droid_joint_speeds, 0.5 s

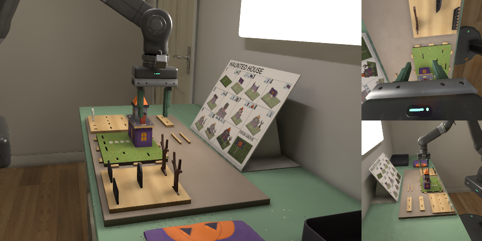R joints 25 42 79 1 59 74, 513 -280 152, -1 3 -100, -98 18 1, 56. Torso joints 477. Base. Camera 165 -1072 366, 46 85 -26, 88 -47 4

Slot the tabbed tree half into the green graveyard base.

[0.29, 0.26, -0.23, -0.02, -0.06, -0.29, 0.49, 0.000, 0.000, 0.000, 0.000]
